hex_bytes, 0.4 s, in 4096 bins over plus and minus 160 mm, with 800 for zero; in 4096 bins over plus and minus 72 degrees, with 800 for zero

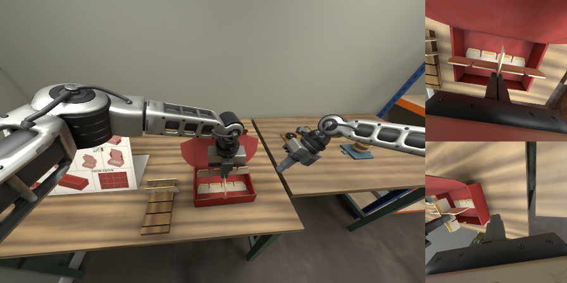R 250 424 322, -47 88 -5, 88 47 8, 0. L 41 423 296, -1 100 0, 100 1 3, 1. Base. Head -6 42. Camera 534, 0 67 74, 100 0 0

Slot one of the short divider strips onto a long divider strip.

800800800800800800FFF36088B7698007FC7F9FF7800800800800800
